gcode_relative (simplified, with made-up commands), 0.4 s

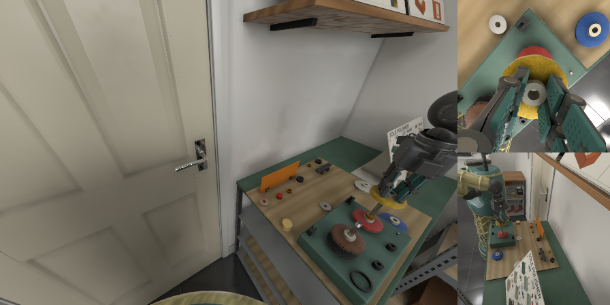R 629 -184 230, 1 1 -100, 0 -100 -1, 23. Camera 125 47 561, 70 45 -56, 54 -84 0

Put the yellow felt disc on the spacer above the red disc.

G91 G1 X-0.2 Y-0.6 Z-12.7 A-0.2 B-0.2 C6.7 S1.1
